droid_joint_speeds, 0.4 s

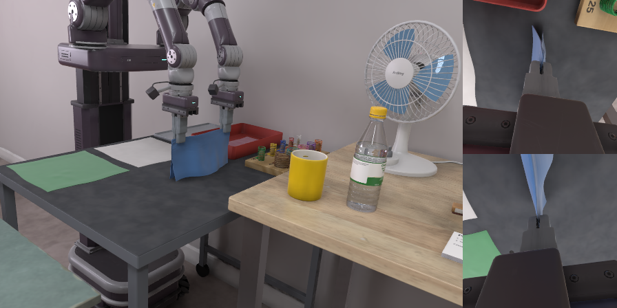R joints 3 52 19 76 0 32 -92, 523 -210 124, 0 0 -100, 100 0 0, 2. L joints -23 55 27 54 0 43 112, 526 -10 124, 1 0 -100, 100 -2 1, 2. Torso joints 822. Base. Camera 1293 -967 421, -58 76 -30, 78 62 7

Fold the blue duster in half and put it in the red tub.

[0.01, -0.31, -0.02, 0.20, 0.00, 0.14, -0.01, 1.00, -0.01, -0.33, 0.01, 0.20, 0.00, 0.11, 0.01, 1.00, 0.000, 0.000, 0.000, 0.000]
